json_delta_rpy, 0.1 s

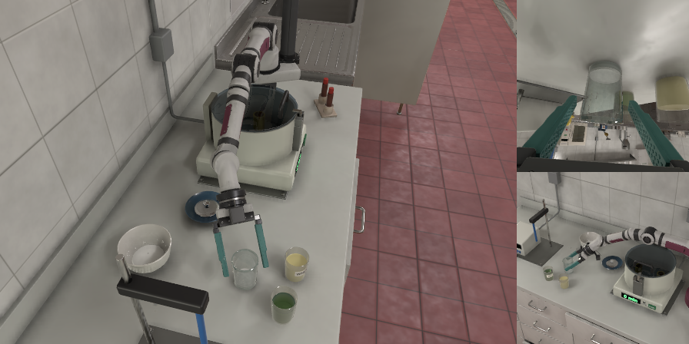R 698 -226 938, 78 2 -62, -3 100 0, 80. Camera 1198 -337 1679, -72 20 -66, 25 97 1

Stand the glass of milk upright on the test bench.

{"arm": {"position": {"x": -2.9, "y": 0.4, "z": 15.3}}}
